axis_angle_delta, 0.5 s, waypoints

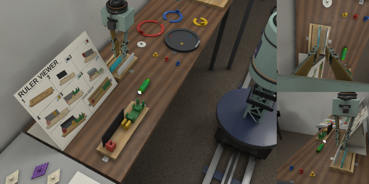R 708 534 920, -2 1 -100, -100 0 2, 24. Camera 144 1390 1806, 31 -58 -75, -88 -48 1

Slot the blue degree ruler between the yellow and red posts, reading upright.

position: 2.9 -2.2 -1.5; rotation: -0.55 -0.84 0.00 1.2
